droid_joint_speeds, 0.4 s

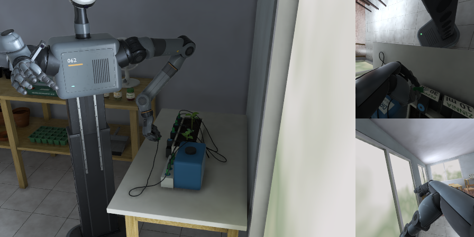R joints -52 100 76 139 -136 46 -56, 504 -207 637, 72 51 -47, 69 -58 44, 96, tips 17 -13 122, 29 106 123, 6 107 125, -18 107 121. L joints -33 88 -77 130 -49 -56 41, 51 333 110, 10 69 -72, -44 68 59, 0, tips 17 -35 123, 25 -58 125, 6 -45 64, -14 -43 56. Torso joints 849. Base. Camera 1576 -243 997, -82 37 -43, 41 91 1

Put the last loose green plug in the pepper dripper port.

[0.00, 0.00, 0.00, 0.00, 0.00, 0.00, 0.00, 0.00, 0.000, 0.000, 0.000, 0.000, 0.000, 0.000, 0.000, 0.000, 0.000, 0.000, 0.000, 0.000, -0.12, 0.00, -0.01, -0.16, -0.62, -0.30, 0.95, 1.00, 0.000, 0.000, 0.000, 0.000, 0.000, 0.000, 0.000, 0.000, 0.000, 0.000, 0.000, 0.000, 0.000, 0.000, 0.000, 0.000]
